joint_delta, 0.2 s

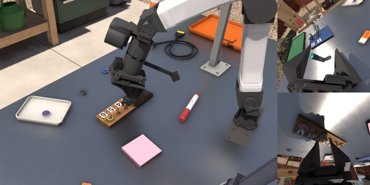R joints 23 11 111 40 84 -18, 377 -164 41, 25 21 -95, -66 75 0, 34. L joints -51 -75 169 34 42 104, 270 313 125, 91 -6 -42, -35 -68 -64, 75. Camera 21 402 600, 40 -67 -63, -84 -54 4

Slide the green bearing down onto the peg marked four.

R501510517475500498500
